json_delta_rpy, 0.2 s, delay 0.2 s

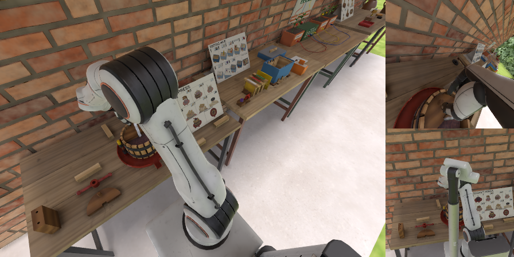R 659 3 227, 0 -2 -100, 49 -87 1, 13, tips 21 42 177, 21 91 178, 9 62 105, -14 57 94, -30 56 83. Base. Camera 2 110 862, 50 -39 -77, -62 -79 0

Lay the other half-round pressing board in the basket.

{"arm": {"position": {"x": 0.0, "y": 0.7, "z": 0.6}, "rotation": {"roll": 0.1, "pitch": 0.2, "yaw": 0.5}, "thumb": {"thumb_x": -0.2, "thumb_y": -2.7, "thumb_z": 0.0}, "index": {"index_x": -0.3, "index_y": 2.7, "index_z": 0.7}}}
